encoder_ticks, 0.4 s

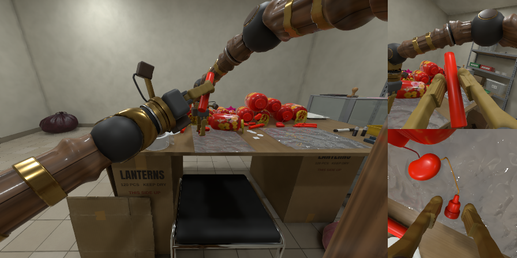R joints 107 40 20 51 141 54 108, 557 -539 22, 7 -8 -99, -87 49 -10, 32. L joints 49 -9 108 79 -18 -17 96, 365 -321 226, -2 -94 33, -86 19 48, 18. Torso joints 274. Head -46 18. Camera 152 -67 240, 66 -68 -32, -72 -70 1
3265,2505,2271,2623,3647,2660,3275,32,2608,1942,3280,2942,1847,1859,3137,18,274,1526,2251

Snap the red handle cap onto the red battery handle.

3271,2508,2267,2635,3642,2649,3280,9,2608,1942,3280,2942,1847,1858,3137,8,274,1525,2251
